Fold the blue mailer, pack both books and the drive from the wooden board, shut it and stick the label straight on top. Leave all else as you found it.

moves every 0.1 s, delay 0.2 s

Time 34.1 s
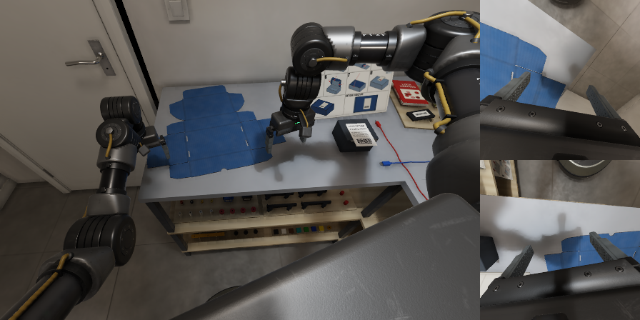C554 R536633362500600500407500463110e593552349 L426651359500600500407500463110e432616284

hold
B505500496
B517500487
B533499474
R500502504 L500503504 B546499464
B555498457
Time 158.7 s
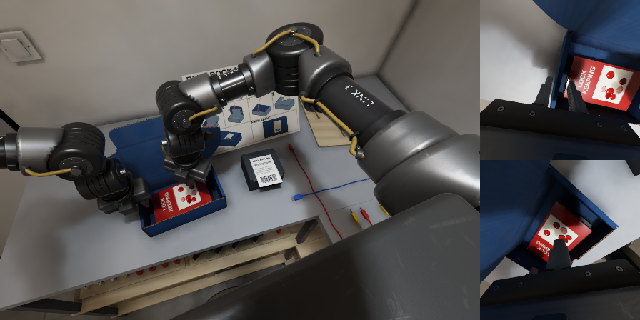C554 R463645335486599507595515472000e524557349 L427652320495598517592498539030e380552288

R491506500494541495500e478495490 L496491501507500480500
R494512502494536496500e482504492 L499496501504500491500
R495523506496523498500e486515493
R497533509e492525495
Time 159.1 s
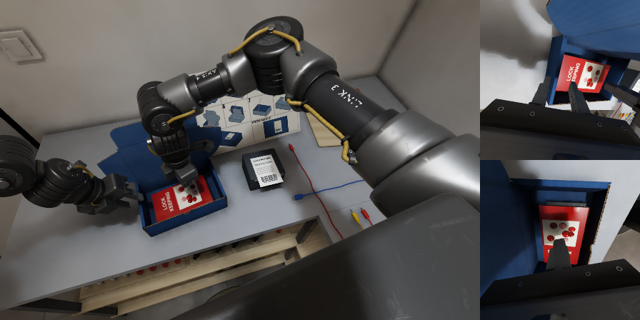C554 R460647336498600503557504418000e517554346 L426645321530591528585461536036e361557267

R497531507e494523496
R498522502e496515497
R499515500
R501513500
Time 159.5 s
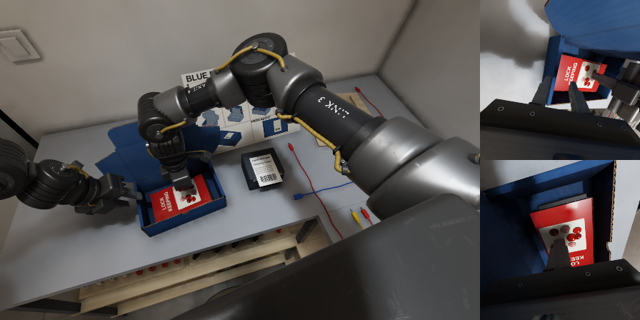C554 R457656337500600499539499408000e511560342 L426645321532590529584459536036e359557265

R501508500
R502508500
hold
hold
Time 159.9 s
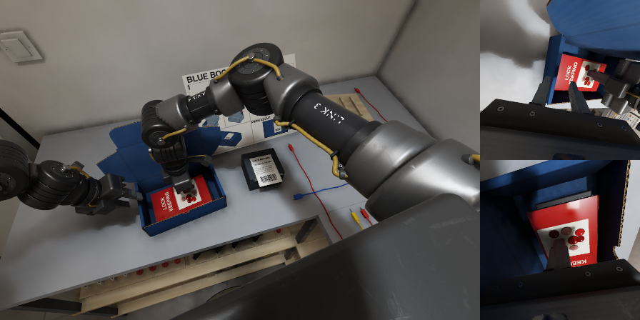C554 R457661338500600500540500408000e510564343 L426645321532590529584459536036e359558266

L500500501
hold
hold
L501500502
hold
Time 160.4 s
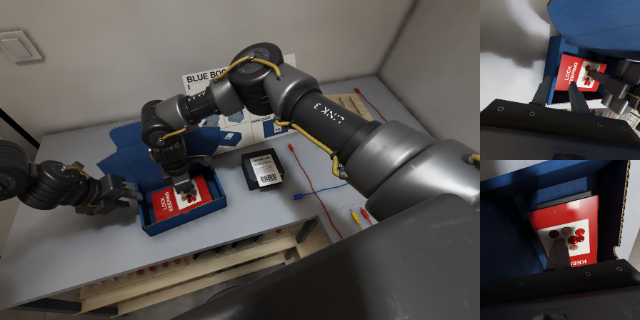C554 R457661338500600500540500408000e510563343 L426645321532590529584459536036e359558266

hold
L500500502
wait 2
L490500498494486490500
L480500496487473480500
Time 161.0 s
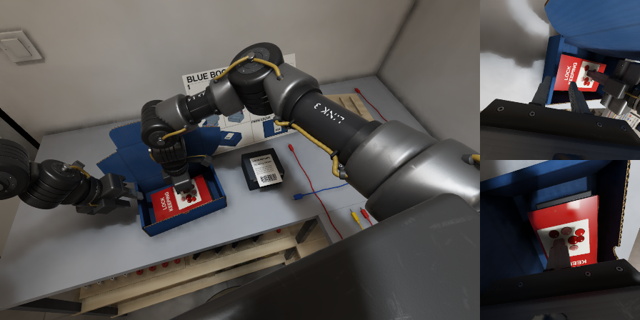C554 R457661338500600500540500408000e510563342 L426645321532590529584459536036e359558267

L471498500482465476500
L470496508479465476500
L472493517478465477500
L472492522476465478500
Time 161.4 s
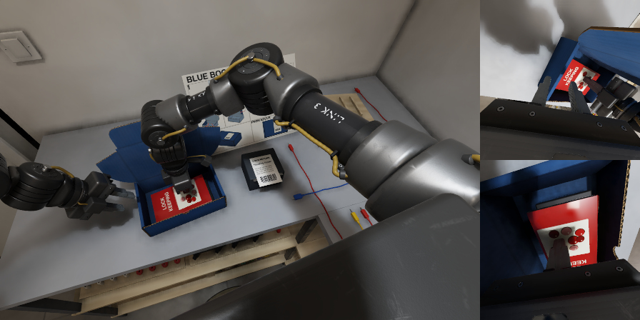C554 R457661338500600500540500408000e510563343 L420645320542587527560452563036e354561258

L471491523476466479500
L470491523476466478500
L471491525477465478500
R501508500 L472492526478467480500
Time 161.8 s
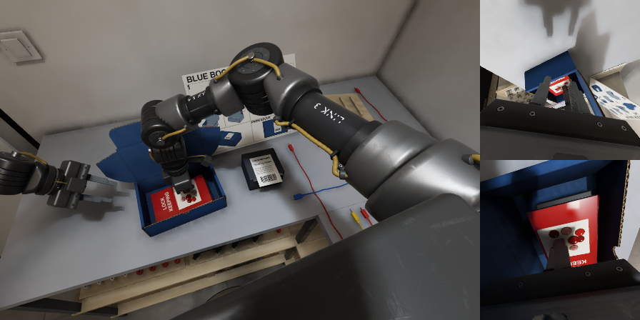C554 R457661338500600500540500408000e510563342 L409641327555580524509466594036e353563255

L480497533485478486500
L489504537492489493500
L506507532
L518507520e512503516
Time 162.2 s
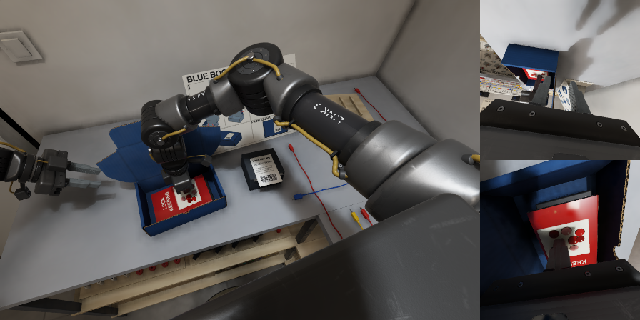C554 R457661339500600501540500408000e510563343 L398638338565571527464497593036e355567258

L523506508e505504506
L521504500e500503499
L521502489
L520499480
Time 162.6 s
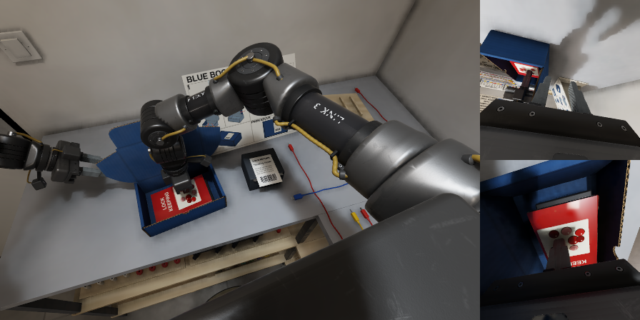C554 R456661338500600500540500408000e510563342 L403640346565571528461500592036e360569266

L522492479
L524485486
L528478496
R502508501 L528475505
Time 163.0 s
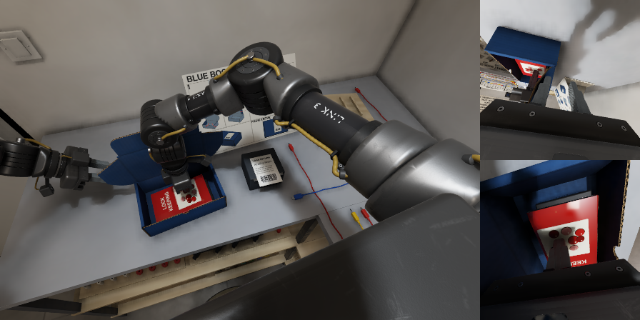C554 R457661338500600500540500408000e510563342 L411640340564571528460500592035e357570261

L529475512
L528480514500500499494
L525490514
L519499513500500499487
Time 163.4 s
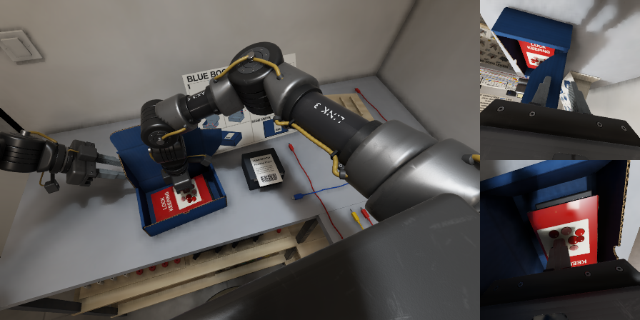C554 R457661338500600500540500408000e511563343 L421631340564571528461499592036e358567262

R501508500 L512503510
L506502507500500500478
L504502504
L502501502
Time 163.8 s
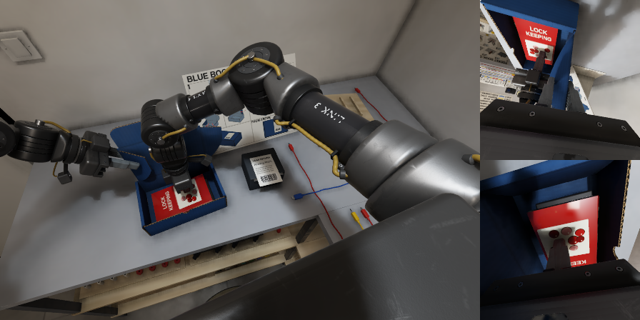C554 R457661339500600501540500408000e511563343 L428629344565571528461500592022e361568267

L502501501
L502501501499499499500
hold
hold
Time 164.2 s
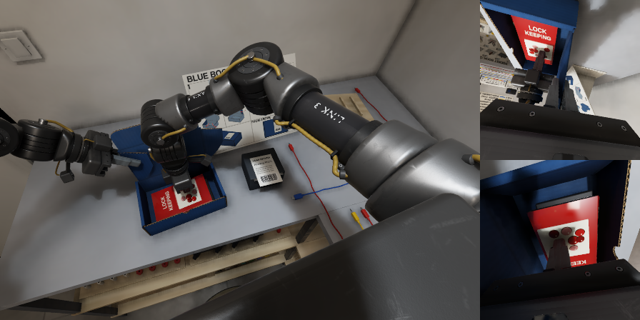C554 R457661339500600501540500408000e511563342 L428629344565571528462499592007e361568268

R501489500
R504470500499500502536
R517456503496501509500
R535457506493501517500e581478535 Le500501500
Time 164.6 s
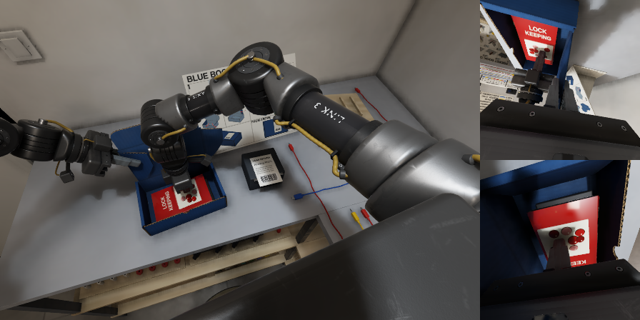C554 R457660338501600500540500408000e511563342 L429629344565571527462499592007e361567267

R549467513489501524500
R556476519487500528500 L501501500
R559485525486500531500
R558488530487500531500
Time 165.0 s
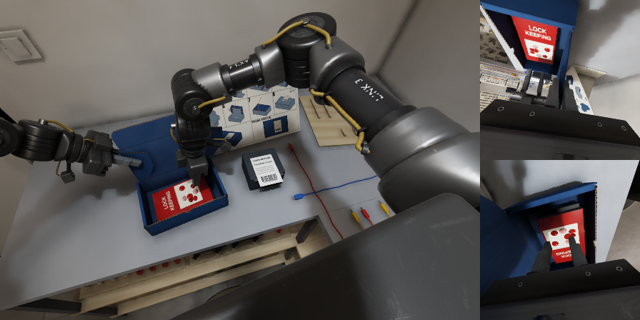C554 R468644340481598493539501408036e538555353 L429629344565571528461500592006e362568267

R546492540489500526500e591519482
R531493550492500520500e549509487
R512495560494500513500 L500501501
R500497565496500509500
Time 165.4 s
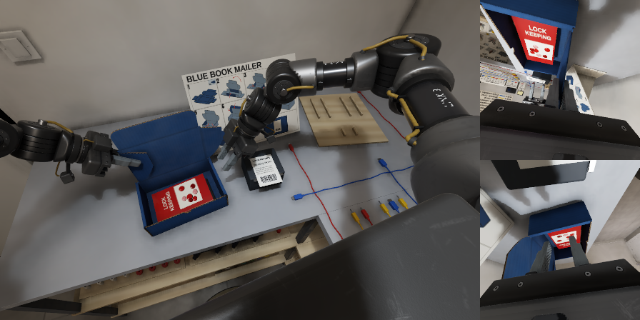C554 R489639352446581478538500408036e583563352 L428629344565571527461500592006e361568267

R487501559498500505500
R479506547
R473508522
R473507501500501500500
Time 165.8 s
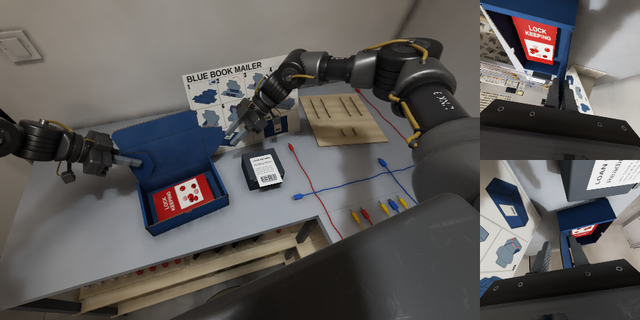C554 R491638375435571473539500408036e581565352 L429629344565571527461501592006e361568267

R477506487
R483504484 L499501499
R493501477
R501497470
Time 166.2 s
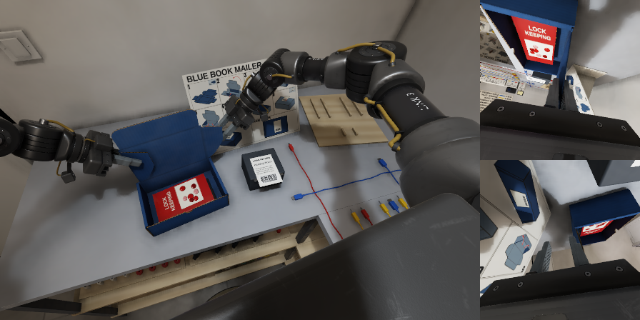C554 R481640379435571473538500408036e569567354 L429629344565571527461500592006e362568267

R501491468e521496498
R494484470
R484477476
R478475481
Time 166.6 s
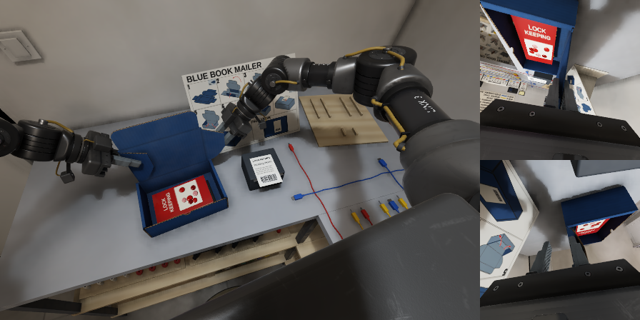C554 R480640369435571474538500407036e575568353 L429629343566570526463501593006e361568267

R478474487
R482478489500499501500 L502502501502498502500
R490487487506499504500 L505503496508499504500
R499498485514500507500 L507503490514499507500
